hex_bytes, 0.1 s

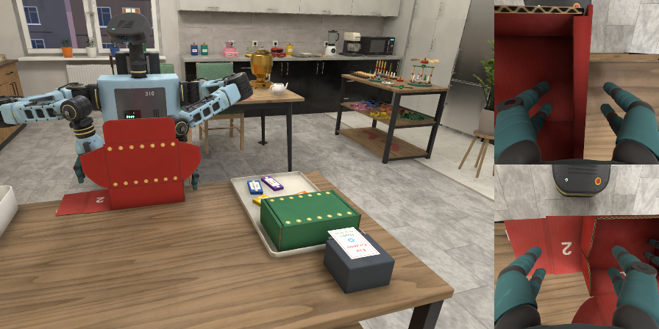R -479 474 1000, 15 99 4, 95 -15 28, 100, tips 18 -58 132, 19 58 132, -19 58 131, -19 -57 131. L -223 543 1052, 2 100 1, 96 -2 28, 76, tips 19 46 131, 19 -46 131, -19 -46 131, -19 46 131. Base. Camera 1371, 1 40 92, 100 -2 0

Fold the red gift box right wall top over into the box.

86C6D57E66F57F282E3BF8008108018008008008008008008007F180280B7E18177F27FE7FF51B800800800800800800800800800800800800800800800
